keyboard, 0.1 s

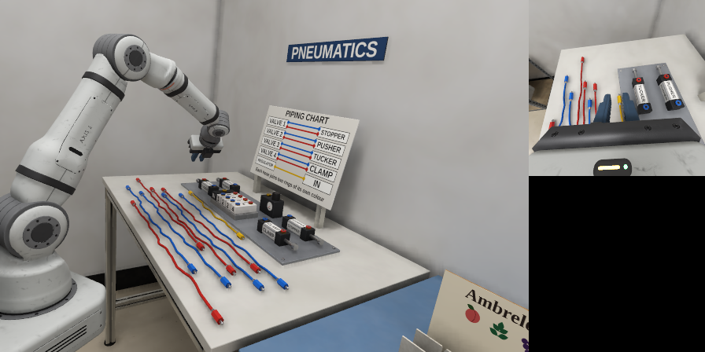R -219 257 1228, -37 66 65, 86 -1 51, 20. Base. Camera 1240, 3 24 97, 99 -11 0

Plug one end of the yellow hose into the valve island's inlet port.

> f9
